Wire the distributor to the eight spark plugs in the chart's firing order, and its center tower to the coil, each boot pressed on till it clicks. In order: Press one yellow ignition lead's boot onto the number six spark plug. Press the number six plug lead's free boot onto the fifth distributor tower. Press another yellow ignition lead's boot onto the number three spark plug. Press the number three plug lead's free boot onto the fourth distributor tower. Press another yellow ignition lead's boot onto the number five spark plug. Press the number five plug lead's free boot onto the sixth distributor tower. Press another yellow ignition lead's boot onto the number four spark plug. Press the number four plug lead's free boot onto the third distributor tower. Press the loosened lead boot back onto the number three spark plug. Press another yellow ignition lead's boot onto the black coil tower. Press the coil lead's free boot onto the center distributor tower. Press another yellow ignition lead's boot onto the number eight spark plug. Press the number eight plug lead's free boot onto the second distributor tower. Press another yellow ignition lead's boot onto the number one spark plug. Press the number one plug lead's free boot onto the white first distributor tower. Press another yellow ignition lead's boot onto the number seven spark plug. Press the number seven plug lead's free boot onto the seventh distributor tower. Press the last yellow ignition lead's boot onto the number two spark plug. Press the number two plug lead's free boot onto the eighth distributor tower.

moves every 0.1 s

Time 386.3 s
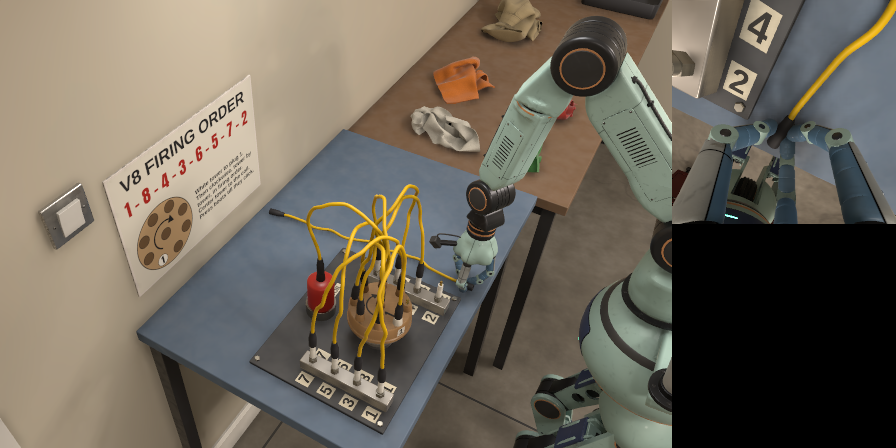C543 R572770489495600492553510584008t500483645i507508641m495508640e597625482

hold
hold
R500502501
R500496501
R501485502500498502500
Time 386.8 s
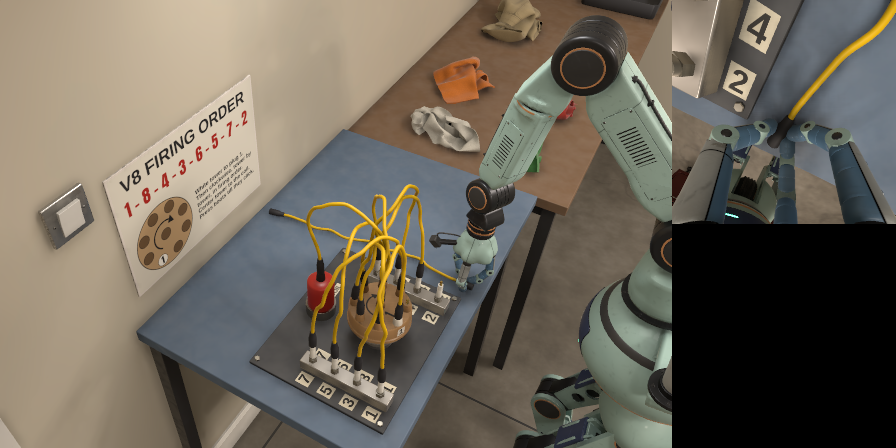C543 R572769489495600492553510584008t500483646i507508641m495508640e598624482

R503473502499496505500
R506462504496493509500
R510457506494489513500
R513456509493486517500
R515455511492484521500
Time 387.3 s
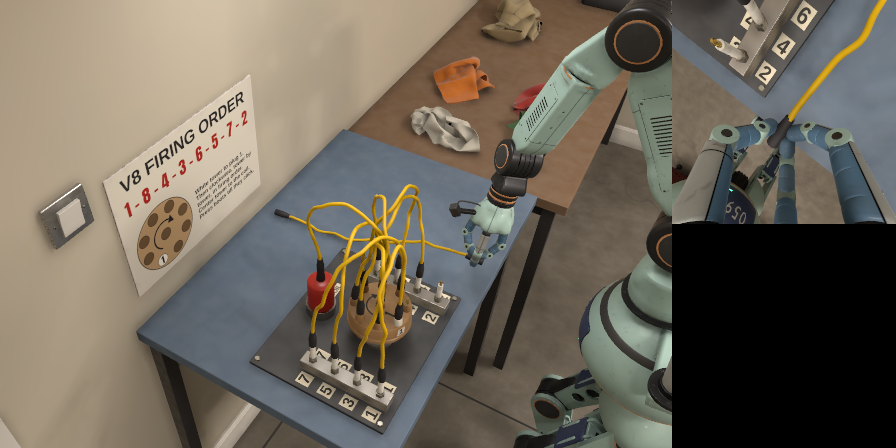C543 R576749492476595482535526590008t500483646i507508641m495508640e618611478

R516454511493484524500
R515455510494484525500
R511455507495484526500
R505458502496486526500
R496464494497487527500
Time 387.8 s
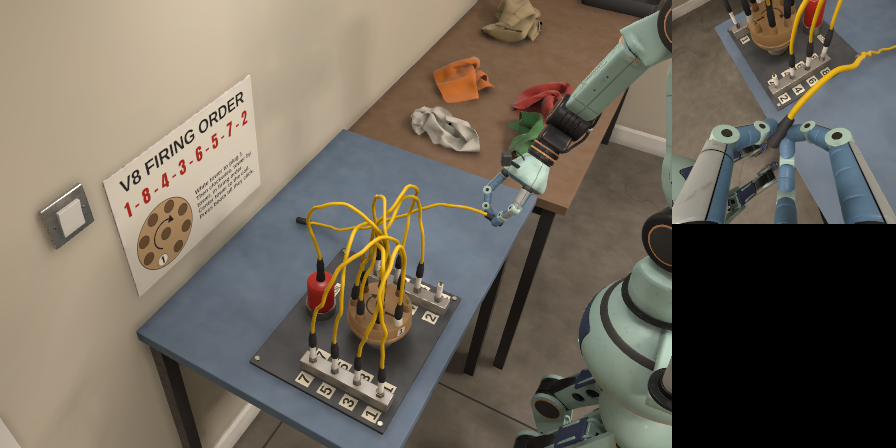C543 R581723495443573462492540591008t500483646i507508641m495507640e634605475

R487472486498487528500
R479486480499489529500t500525485i484487488m513487489
R473501477499491530500
R472517477500492530500
R473530479501494530500
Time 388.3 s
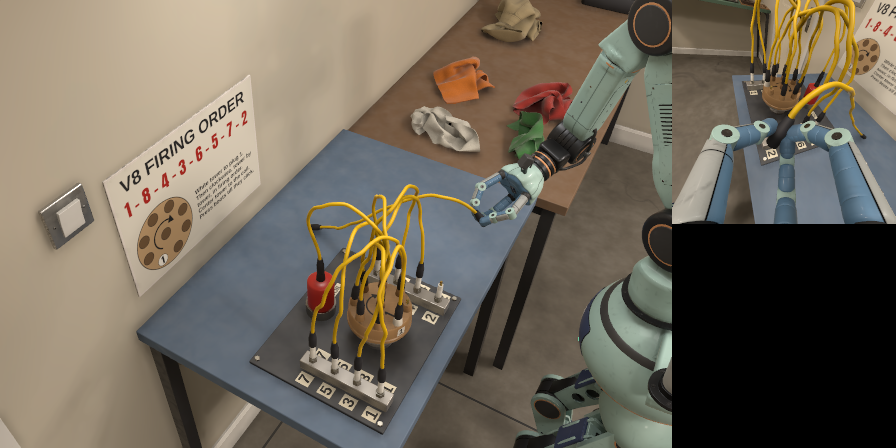C543 R569717484421536449456524586008t500483646i507508641m495507640e626613491

R476538482501496528500
R480541484501497526500
R483538485501498522500
R484533487501499516500
R486524489501500509500
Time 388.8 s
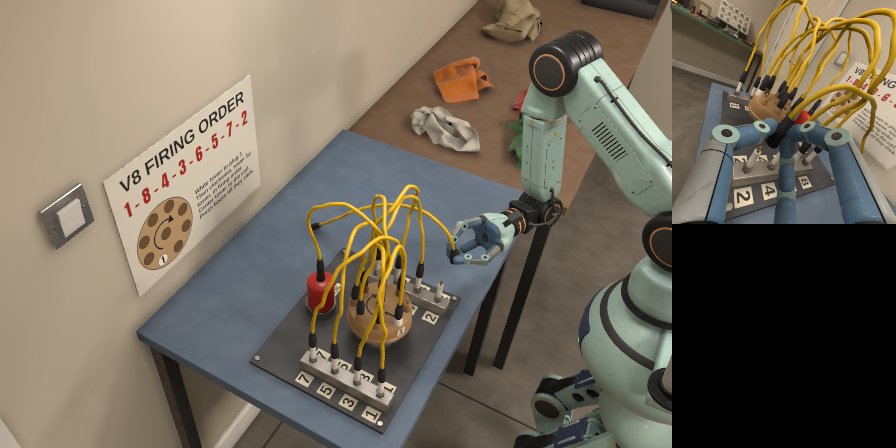C543 R557735477416501446446499584008t500483646i506508641m495507640e601649515

R489516491500500505500
R493510494500500502500
R496506496
hold
hold
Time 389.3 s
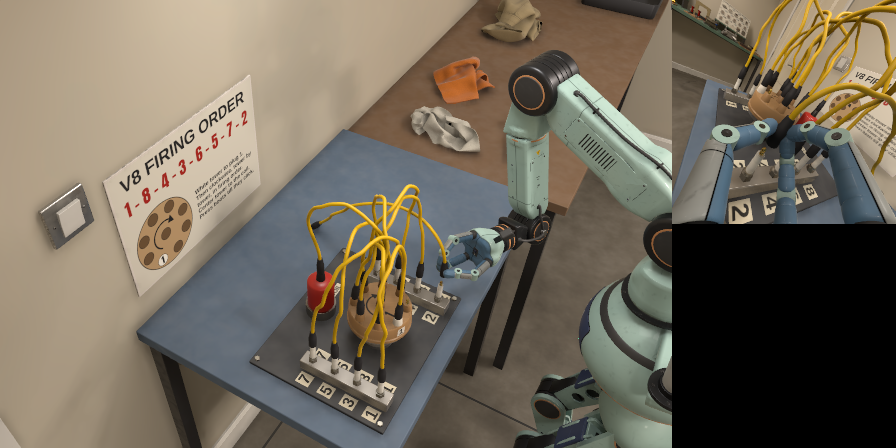C543 R553740474416497446446497584008t500483646i506508641m495507640e595657515

hold
hold
hold
hold
hold
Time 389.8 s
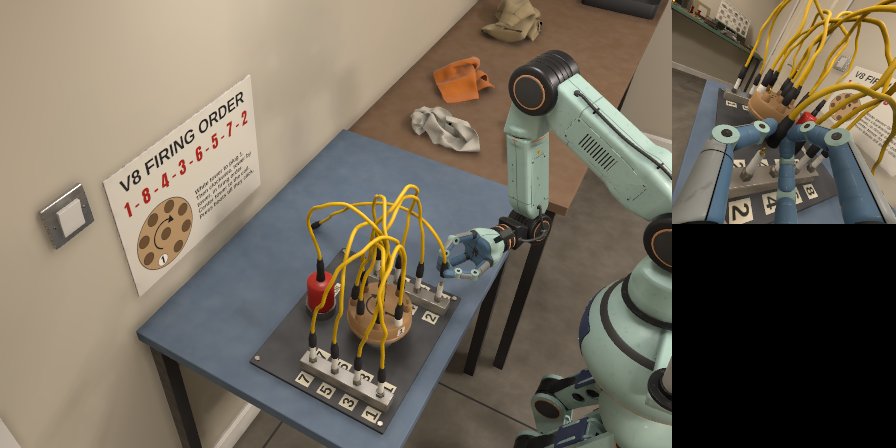C543 R553740474416497446446497584008t500483646i506508641m495507640e595657515

hold
hold
hold
Ri485487488m513488490
hold
hold
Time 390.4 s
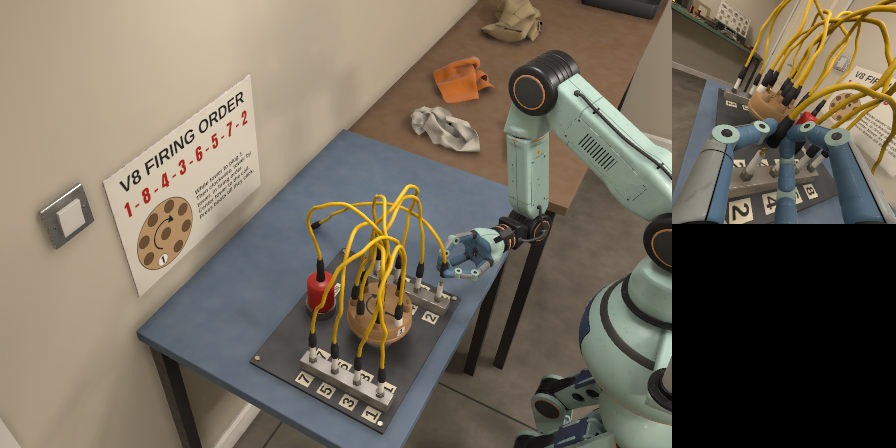C543 R553740474416497446446497584008t500483646i506508641m495507640e595657515

hold
hold
hold
hold
hold
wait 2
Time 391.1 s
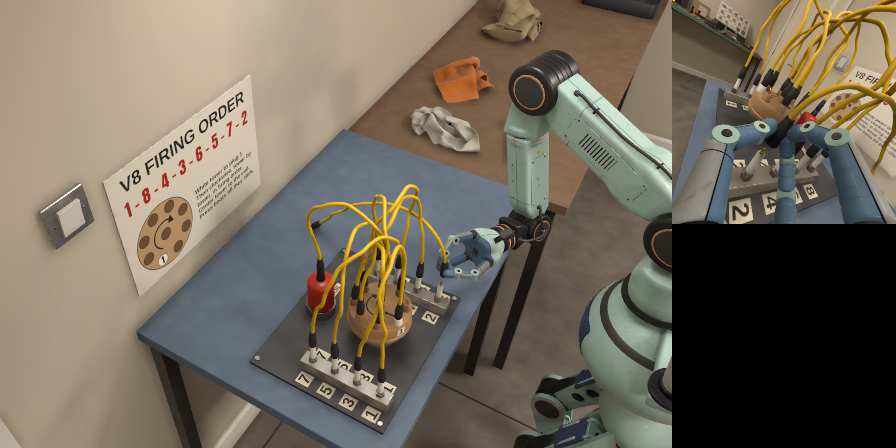C543 R553740474416497446446497584008t500483646i506508641m495507640e595657515

hold
hold
Rt500526484i486486489
hold
hold
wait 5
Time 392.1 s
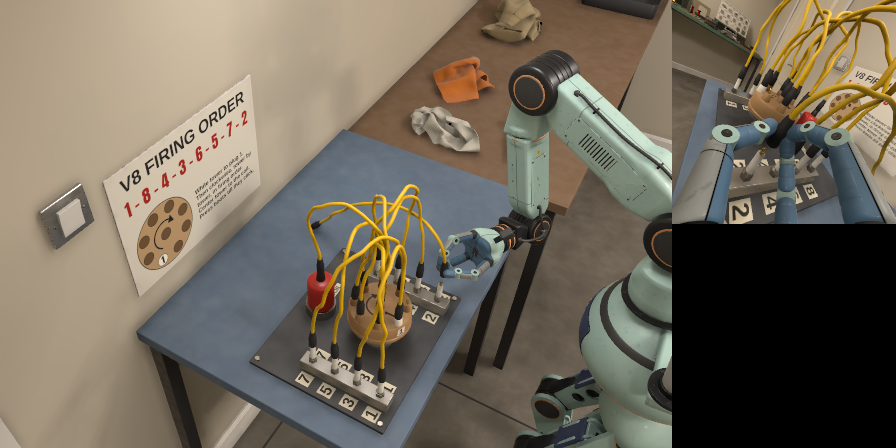C543 R553740474416497446446497584008t500483646i506508641m495507640e595657515

R501502500500500501500
R502503499501500503500
R502504498501500503500
R501504498501500503500
R500504499
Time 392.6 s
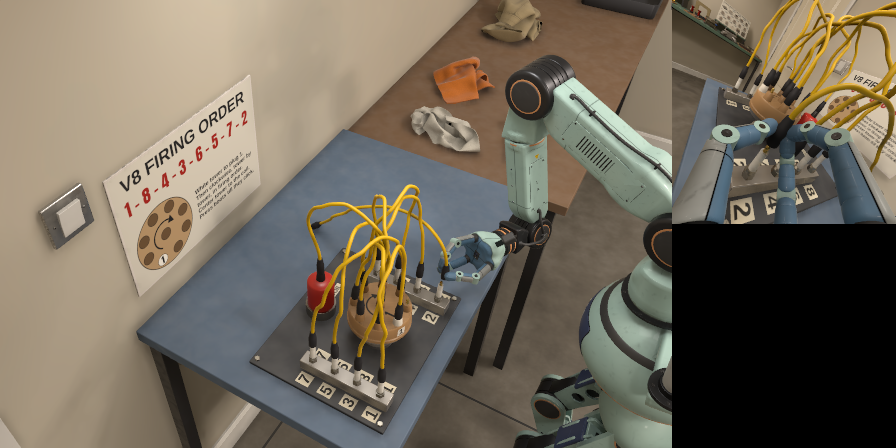C543 R554742474416495446446494584008t500483646i506508641m495507640e594660516

R499504500
R498504499
R497504499
R497503499
R498503499
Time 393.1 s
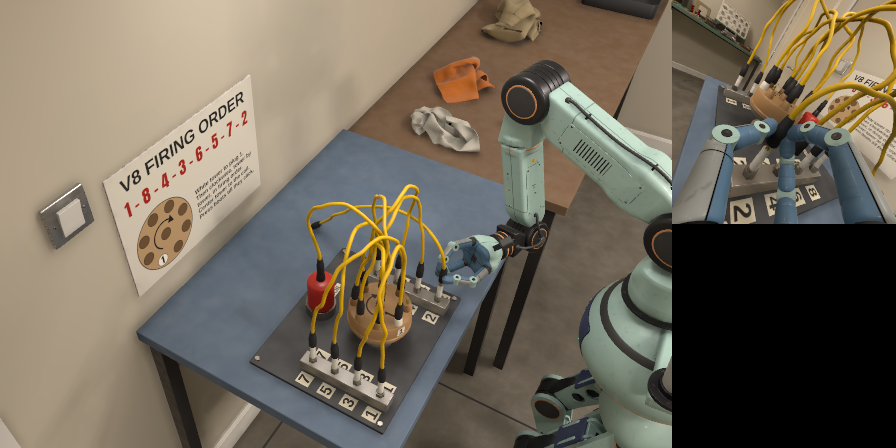C543 R553744473416494446446493584008t500483646i506508641m495507640e593663516

R499503500
R500504500
R501506500m512488491
R501508500
R500510501
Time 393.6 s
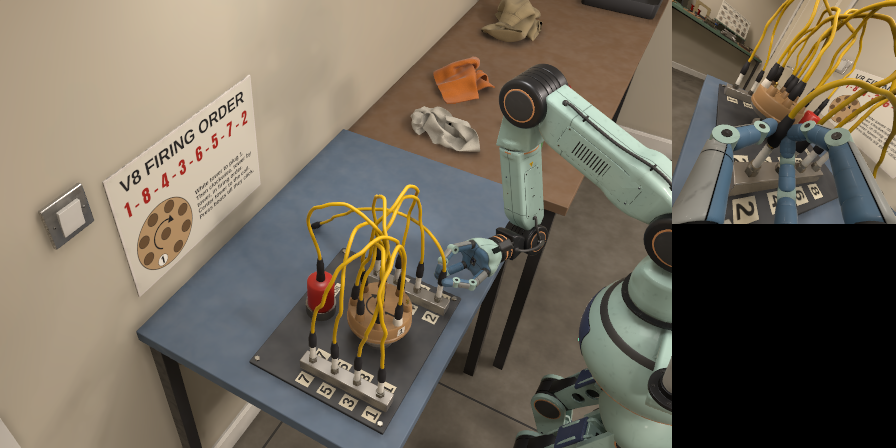C543 R553746473416494446447493584008t500483646i507508641m496508640e592665517

R500511501
R500509500
Rt500524486i482487486m513487488
R500504501
R500502501
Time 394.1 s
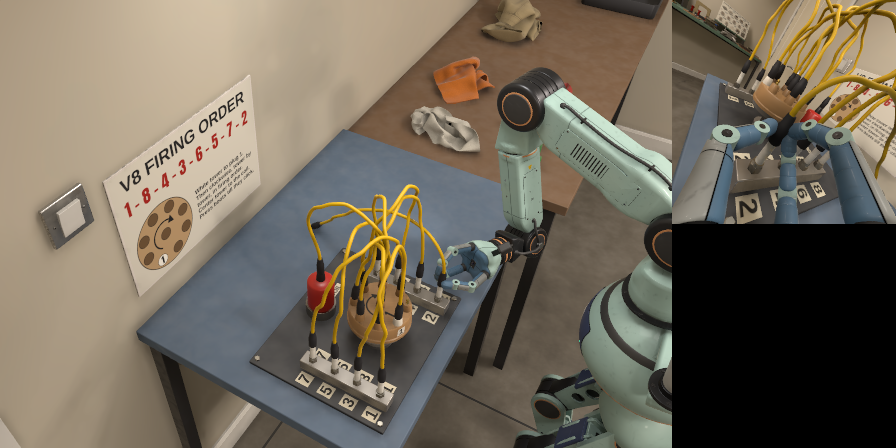C543 R553747473416493446446493584009t500484646i509508642m498508640e592667517

R500502501
hold
hold
R500500501
R500498501
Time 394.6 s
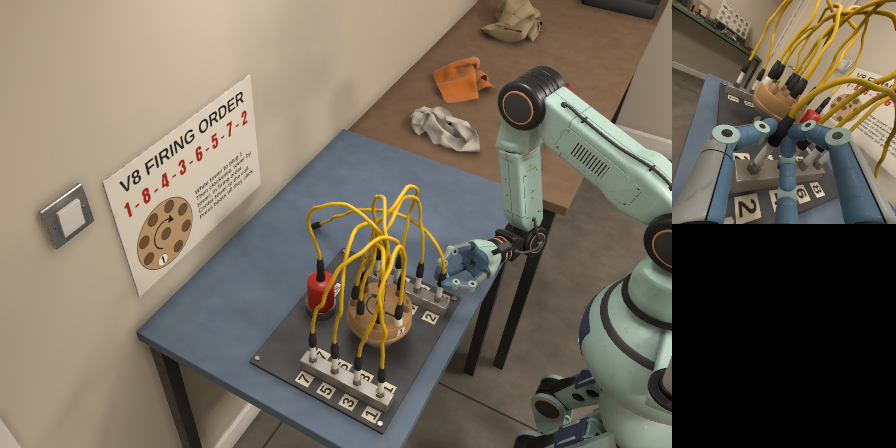C543 R553747473416494446446493584008t500483646i508508641m497508640e592666517

R500498501
Ri484487487m514487487
hold
hold
R501500500t500513494i492493495m508493494
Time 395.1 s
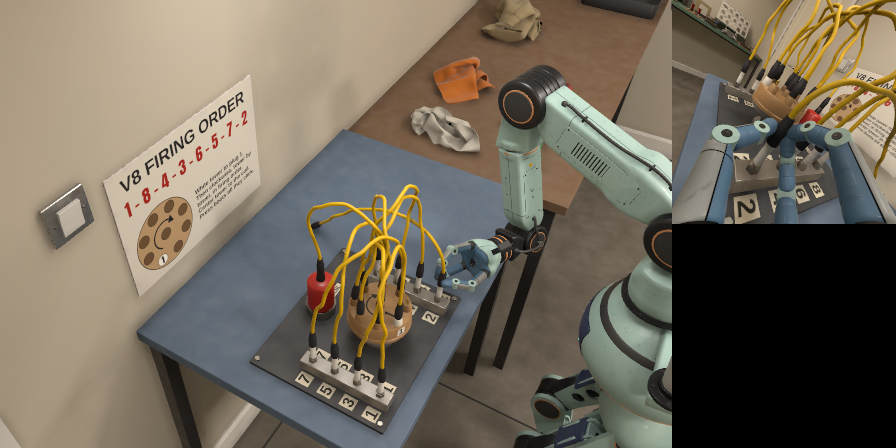C543 R553747473416494446446493584008t500483646i507508641m496507640e592665517

R501502500t500501500i499500500m501500500
Rt500498500i502501500m498501500
R500501500t500496500i503502500m496502501
Rt500490499i510504501m488505502
Rt500481499i522509503m479509504
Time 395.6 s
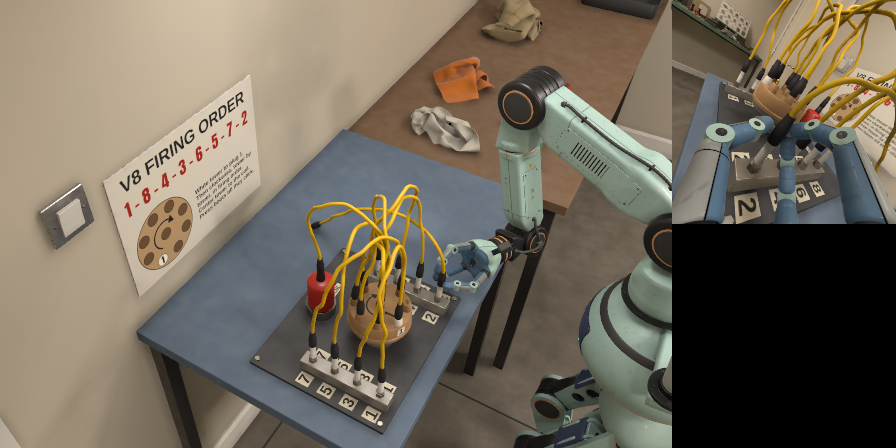C543 R553747473416494446446493584023t500475646i513511642m489511642e592666517

R501500501t500485500i520508504m479508504
R503500502t500492500m485505503
R507501504m491502502
R511501507i502500501
R518500514499500499500i501500501
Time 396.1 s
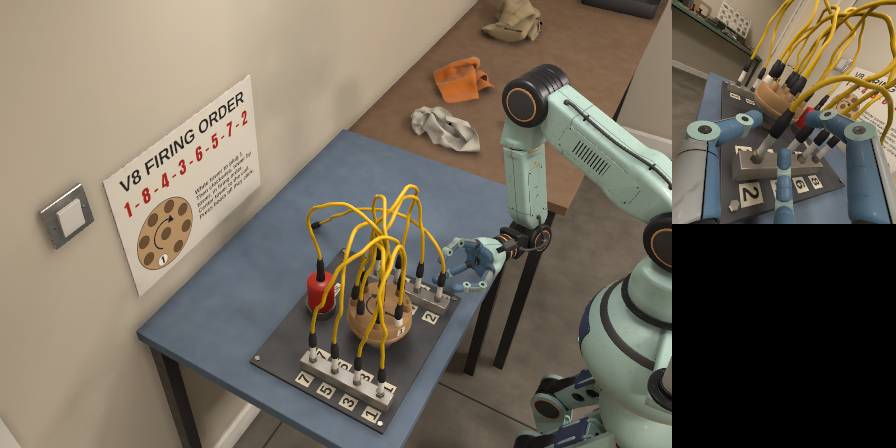C543 R557747476416494446447493584055t500464646i531518646m470518646e595666520

R523500521499500497500
R522498530499501492500
R517496537499501487500
R503494541498503480500
R486492542497505475500
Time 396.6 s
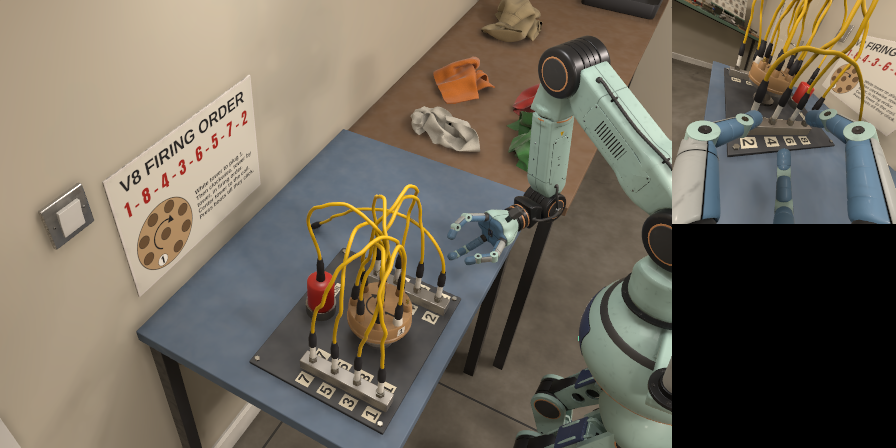C543 R564746495415514449450510586056t500464646i531518647m469518646e611654525

R472489539497506472500
R463488535497508470500
R456487530497511470500
R453487526498513471500
R451488523499515472500
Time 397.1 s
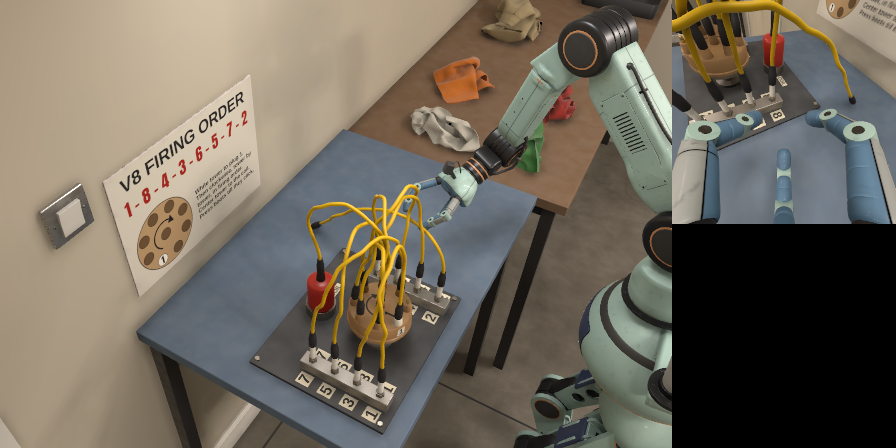C543 R543741513427556462480536591056t500464646i531518647m469518646e610630506

R450489521499516473500
R450491519500516475500
R451493518501517476500
R452496516502518478500
R452498515504518479500
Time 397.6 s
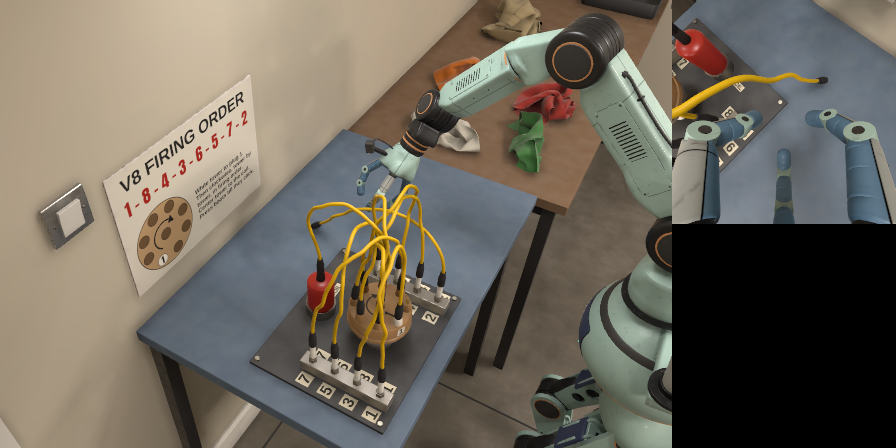C543 R517738525450585481526535590056t500464646i531518647m469518646e600629494

R452503514504518480500
R452510514505519480500
R456518513505517482500
R462525511505513487500
R473528508504509492500
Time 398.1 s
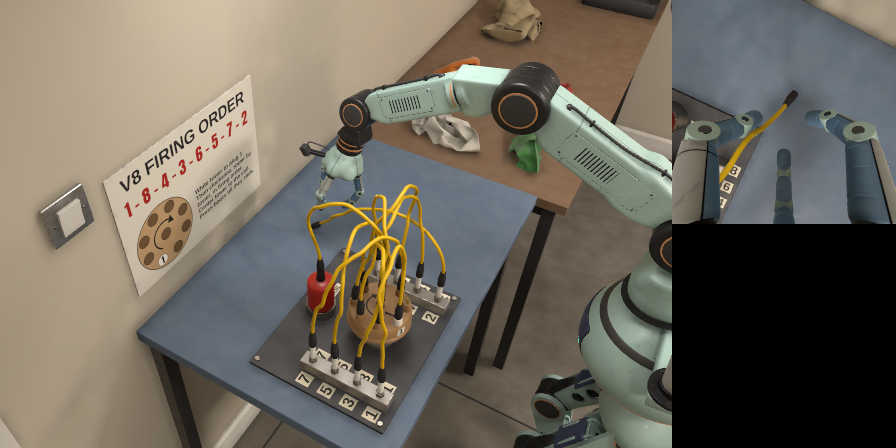C543 R495744533475597498557516581056t500464646i531518647m469518646e580651493

R484527504502505496500
R492522501
R496515500
R498509500500500500500
hold
